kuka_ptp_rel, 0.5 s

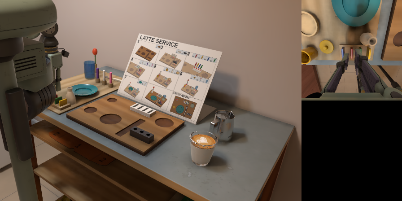R joints -112 101 71 131 69 96 -22, 468 236 82, 0 0 -100, 0 -100 0, 16. Torso joints 576. Base. Camera -167 -689 546, 74 51 -43, 59 -81 6

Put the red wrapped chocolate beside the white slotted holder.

PTP_REL {A1 -0.47, A2 -1.01, A3 1.63, A4 1.04, A5 1.75, A6 -0.80, A7 -0.01}
